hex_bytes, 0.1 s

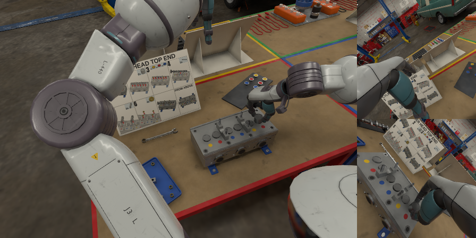R 262 616 558, 14 99 4, -63 6 77, 12, tips 22 36 153, 24 81 154, 9 55 78. L 42 314 687, 0 100 0, 33 0 -95, 119, tips 22 14 152, 30 -130 154, 6 -130 154. Base. Camera 752, -7 73 68, 100 9 0

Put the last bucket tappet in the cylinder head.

8047FF80F7DF85F800FFF800800800800800800800800800800800800800800800000800800800800800800800800800800800800
